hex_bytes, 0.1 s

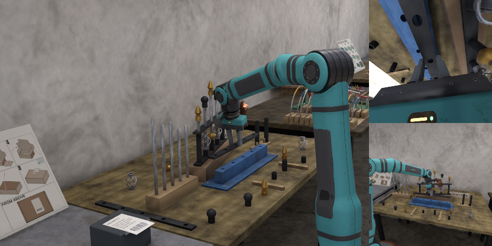R 193 536 1869, 14 97 21, -83 0 55, 30. Base. Camera 1410, -1 23 97, 100 3 0

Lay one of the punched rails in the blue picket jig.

81779984D800800800D1C800800800
